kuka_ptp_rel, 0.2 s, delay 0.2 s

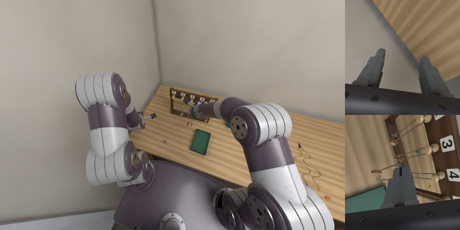R joints -28 4 49 87 32 0 89, 502 47 1057, 56 30 -77, 83 -14 54, 2. L joints 27 -6 46 129 1 -29 89, 362 348 1018, 56 30 -77, -68 -36 -64, 57. Torso joints 769. Camera 12 24 1637, 57 18 -80, 31 -95 0

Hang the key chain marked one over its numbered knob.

R: PTP_REL {A1 -2.78, A2 11.74, A3 -12.03, A4 -1.18, A5 2.29, A6 0.14, A7 2.79}
R: GRIP(0.0)
